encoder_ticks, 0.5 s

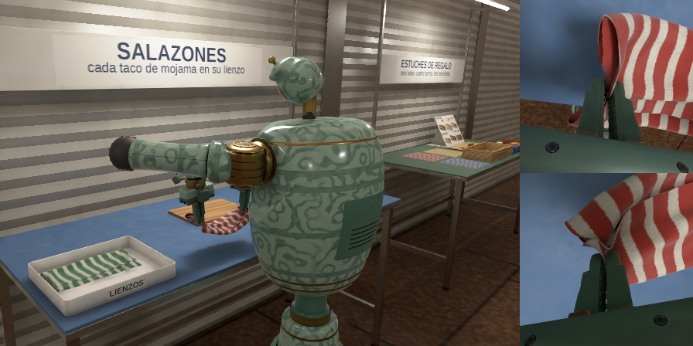R joints 49 15 -49 113 160 165 -5, 386 -57 138, -1 10 -99, -1 99 10, 4. L joints 98 42 -107 120 111 -84 104, 383 142 138, 1 -10 -99, 2 -99 10, 7. Torso joints 404. Base. Camera -758 942 643, 71 -67 -24, -68 -73 2
2606,2223,1488,3329,3866,3925,1988,4,3168,2529,836,3419,3309,1093,3226,7,404,0,0,2048

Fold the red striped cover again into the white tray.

2607,2223,1488,3330,3866,3926,1989,1,3168,2530,836,3420,3309,1093,3226,4,404,1,130,2048
